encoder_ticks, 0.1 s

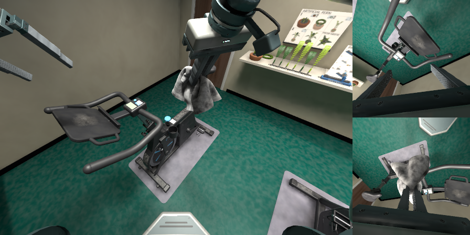R joints 118 31 -77 126 101 -90 75, 478 -59 1307, 39 17 -91, -40 92 0, 10. L joints 99 72 -54 120 -81 104 -116, 508 396 1326, 45 -12 -88, -18 96 -22, 128. Torso joints 786. Base. Head 0 47. Camera 135 0 1511, 68 0 -73, 0 -100 0
3392,2403,1168,3487,3199,1023,2902,10,3175,2862,1436,3411,1130,3233,724,128,786,0,0,2048,2048,2582

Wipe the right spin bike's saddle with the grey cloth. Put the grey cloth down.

3391,2403,1168,3487,3199,1024,2898,6,3174,2863,1436,3410,1130,3233,723,128,786,6,-29,2067,2047,2582
